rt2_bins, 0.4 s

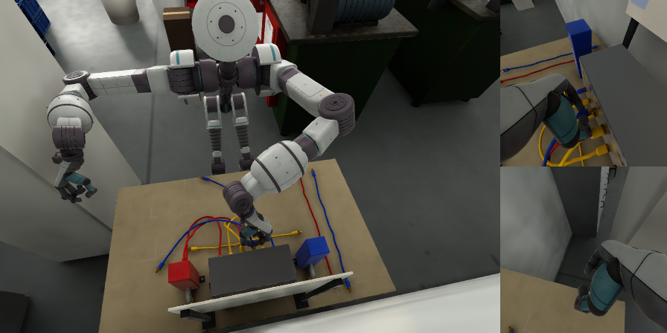R 549 -625 205, 50 35 -79, -1 -91 -41, 16, tips 24 33 133, 25 84 135, 9 54 93. L 818 -16 137, 33 -33 -89, -2 -94 34, 3, tips 26 -41 133, 27 -71 135, 9 -56 78. Base. Camera 1073 -98 1069, -54 13 -83, 19 98 3

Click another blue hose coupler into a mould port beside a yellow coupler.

0 128 128 128 128 128 128 220 128 128 128 128 128 128 128 128 128 130 129 125 128 128 128 255 128 126 127 129 130 126 128 128 128 128 128 128
